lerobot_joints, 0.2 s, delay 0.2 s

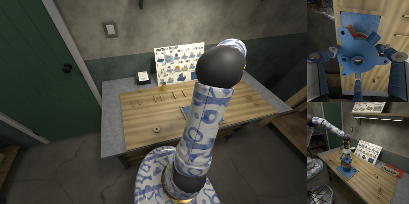R joints 19 21 -32 100 12 62 -29, 378 -313 179, 0 -1 -100, 91 -42 0, 89, tips 0 -54 146, 47 27 146, -42 25 146. Torso joints 524. Base. Camera 15 131 704, 62 -17 -77, -26 -97 0
{"j1.pos": 18.8, "j2.pos": 21.2, "j3.pos": -31.9, "j4.pos": 99.6, "j5.pos": 11.9, "j6.pos": 62.4, "j7.pos": -29.4, "grip.pos": 62, "thumb_x.pos": 0.0, "thumb_y.pos": -53.6, "thumb_z.pos": 146.2, "index_x.pos": 47.1, "index_y.pos": 26.9, "index_z.pos": 146.4, "middle_x.pos": -42.2, "middle_y.pos": 25.0, "middle_z.pos": 146.4, "t1.pos": 524.2, "forward.pos": 0.0, "left.pos": 0.0, "turn_left.pos": 0.0}

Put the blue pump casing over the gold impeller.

{"j1.pos": 19.0, "j2.pos": 22.1, "j3.pos": -31.7, "j4.pos": 100.4, "j5.pos": 12.5, "j6.pos": 61.0, "j7.pos": -29.3, "grip.pos": 52, "thumb_x.pos": 0.0, "thumb_y.pos": -19.9, "thumb_z.pos": 138.4, "index_x.pos": 4.4, "index_y.pos": 0.5, "index_z.pos": 131.5, "middle_x.pos": -0.9, "middle_y.pos": 1.7, "middle_z.pos": 130.3, "t1.pos": 524.5, "forward.pos": -0.2, "left.pos": 0.2, "turn_left.pos": 0.0}
